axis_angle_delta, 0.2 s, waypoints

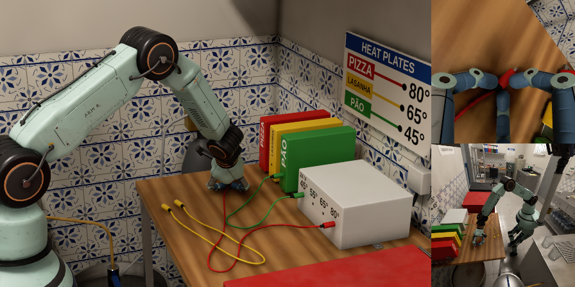R 554 347 9, 25 58 -78, 95 2 32, 18, tips 0 -16 132, 15 9 133, -15 9 133. Base. Camera -13 -1258 817, 29 88 -37, 95 -31 0

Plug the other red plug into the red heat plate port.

position: 0.1 0.0 -0.3; rotation: -0.70 -0.71 -0.02 0.1; gripper: 1.8; thumb: 0.0 -0.1 0.1; index: 0.0 0.0 0.0; middle: 0.0 0.1 0.0
